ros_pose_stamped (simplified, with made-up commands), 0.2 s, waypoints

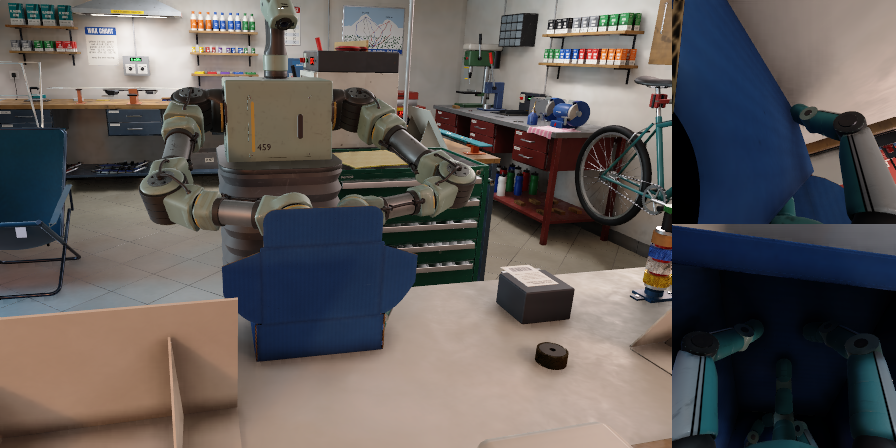R 545 -42 868, 1 1 -100, -91 42 0, 45, tips 0 -31 148, 24 16 147, -27 15 147. L 564 112 877, 58 3 -81, -13 99 -5, 7, tips 0 15 146, 10 -6 143, -5 -7 143. Base. Camera 1469 -194 1393, -92 23 -30, 24 97 2
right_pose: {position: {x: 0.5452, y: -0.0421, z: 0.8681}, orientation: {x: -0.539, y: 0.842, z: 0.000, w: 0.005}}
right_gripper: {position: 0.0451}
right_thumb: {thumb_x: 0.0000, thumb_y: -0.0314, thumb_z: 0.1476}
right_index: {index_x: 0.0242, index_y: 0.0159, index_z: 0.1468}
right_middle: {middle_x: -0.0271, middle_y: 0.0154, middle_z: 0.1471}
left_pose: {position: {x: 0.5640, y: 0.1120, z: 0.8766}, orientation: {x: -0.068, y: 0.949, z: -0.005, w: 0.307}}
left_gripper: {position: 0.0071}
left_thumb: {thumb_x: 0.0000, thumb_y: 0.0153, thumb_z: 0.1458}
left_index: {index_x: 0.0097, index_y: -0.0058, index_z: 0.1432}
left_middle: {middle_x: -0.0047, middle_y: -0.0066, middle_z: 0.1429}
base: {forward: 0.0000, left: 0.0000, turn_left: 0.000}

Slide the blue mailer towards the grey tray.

right_pose: {position: {x: 0.5438, y: -0.0433, z: 0.8610}, orientation: {x: -0.538, y: 0.843, z: 0.002, w: 0.001}}
right_gripper: {position: 0.0437}
right_thumb: {thumb_x: 0.0000, thumb_y: -0.0296, thumb_z: 0.1466}
right_index: {index_x: 0.0280, index_y: 0.0143, index_z: 0.1480}
right_middle: {middle_x: -0.0246, middle_y: 0.0144, middle_z: 0.1471}
left_pose: {position: {x: 0.5636, y: 0.1135, z: 0.8763}, orientation: {x: -0.069, y: 0.949, z: -0.006, w: 0.308}}
left_gripper: {position: 0.0000}
left_thumb: {thumb_x: 0.0000, thumb_y: 0.0101, thumb_z: 0.1435}
left_index: {index_x: 0.0087, index_y: -0.0050, index_z: 0.1425}
left_middle: {middle_x: -0.0056, middle_y: -0.0008, middle_z: 0.1418}
base: {forward: 0.0114, left: -0.0188, turn_left: -0.001}
